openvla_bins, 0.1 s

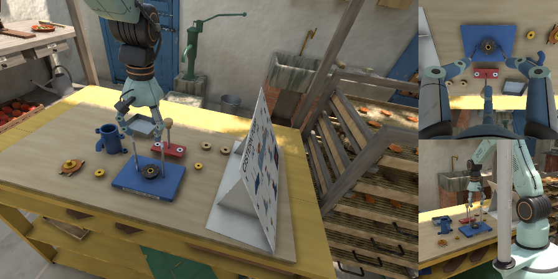R -171 -29 534, -11 77 63, -74 -49 47, 72, tips 0 -44 147, 38 22 147, -38 22 147. Base. Camera 547, 11 -77 -63

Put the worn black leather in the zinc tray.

126 139 134 128 128 128 129 128 128 128 128 128 128 128 128 128 128 128 128
